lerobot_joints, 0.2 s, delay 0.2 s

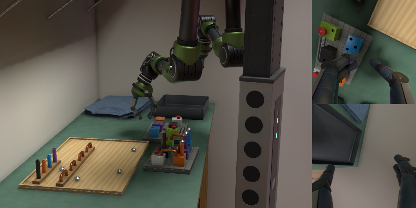R joints 51 -17 131 0 -106 -1, 320 -512 1095, 48 -57 -67, 43 -51 74, 126, tips 0 -75 146, 12 74 147, -12 74 147. L joints -49 4 86 -35 -86 -96, 391 -54 925, -8 -5 -100, 83 56 -9, 22, tips 0 20 145, 12 -19 147, -12 -19 147. Torso joints 821. Base. Camera -454 1718 1481, 39 -88 -25, -91 -41 0
{"right_j1.pos": 51.1, "right_j2.pos": -16.6, "right_j3.pos": 130.6, "right_j4.pos": 0.4, "right_j5.pos": -105.9, "right_j6.pos": -1.1, "right_grip.pos": 100, "right_thumb_x.pos": 0.0, "right_thumb_y.pos": -74.9, "right_thumb_z.pos": 145.6, "right_index_x.pos": 11.5, "right_index_y.pos": 73.7, "right_index_z.pos": 146.7, "right_middle_x.pos": -11.5, "right_middle_y.pos": 73.7, "right_middle_z.pos": 146.7, "left_j1.pos": -48.5, "left_j2.pos": 3.8, "left_j3.pos": 86.2, "left_j4.pos": -34.6, "left_j5.pos": -86.0, "left_j6.pos": -96.5, "left_grip.pos": 18, "left_thumb_x.pos": 0.0, "left_thumb_y.pos": 20.2, "left_thumb_z.pos": 145.1, "left_index_x.pos": 11.5, "left_index_y.pos": -19.3, "left_index_z.pos": 146.7, "left_middle_x.pos": -11.5, "left_middle_y.pos": -19.2, "left_middle_z.pos": 146.9, "t1.pos": 820.7, "forward.pos": 0.0, "left.pos": 0.0, "turn_left.pos": 0.0}

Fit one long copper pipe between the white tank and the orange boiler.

{"right_j1.pos": 51.1, "right_j2.pos": -16.6, "right_j3.pos": 130.5, "right_j4.pos": 0.4, "right_j5.pos": -105.9, "right_j6.pos": -1.1, "right_grip.pos": 100, "right_thumb_x.pos": 0.0, "right_thumb_y.pos": -74.8, "right_thumb_z.pos": 145.6, "right_index_x.pos": 11.5, "right_index_y.pos": 73.6, "right_index_z.pos": 146.8, "right_middle_x.pos": -11.5, "right_middle_y.pos": 73.6, "right_middle_z.pos": 146.8, "left_j1.pos": -25.0, "left_j2.pos": -1.6, "left_j3.pos": 92.4, "left_j4.pos": -25.0, "left_j5.pos": -70.7, "left_j6.pos": -126.9, "left_grip.pos": 18, "left_thumb_x.pos": 0.0, "left_thumb_y.pos": 20.2, "left_thumb_z.pos": 145.1, "left_index_x.pos": 11.5, "left_index_y.pos": -19.5, "left_index_z.pos": 146.9, "left_middle_x.pos": -11.5, "left_middle_y.pos": -19.4, "left_middle_z.pos": 147.0, "t1.pos": 820.7, "forward.pos": -0.1, "left.pos": 0.0, "turn_left.pos": 0.0}
